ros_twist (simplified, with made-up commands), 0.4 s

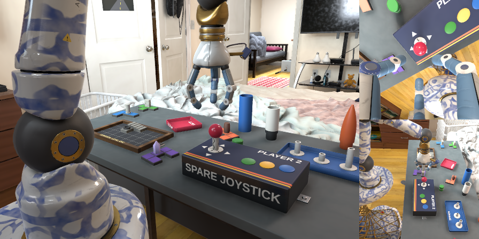R 405 -169 194, 1 1 -100, -100 -7 -1, 53, tips 0 -35 147, 30 18 147, -30 18 147. Base. Camera -249 -310 367, 90 31 -31, 32 -95 -4

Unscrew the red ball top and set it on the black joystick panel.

twist: {linear: {x: 0.015, y: -0.024, z: -0.109}, angular: {x: 0.01, y: 0.00, z: -0.38}}
gripper: {position: 0.055}
thumb: {thumb_x: 0.000, thumb_y: 0.000, thumb_z: 0.000}
index: {index_x: 0.000, index_y: 0.000, index_z: 0.000}
middle: {middle_x: 0.000, middle_y: 0.000, middle_z: 0.000}
cmd_vel: {linear: {x: 0.000, y: 0.000}, angular: {z: 0.000}}
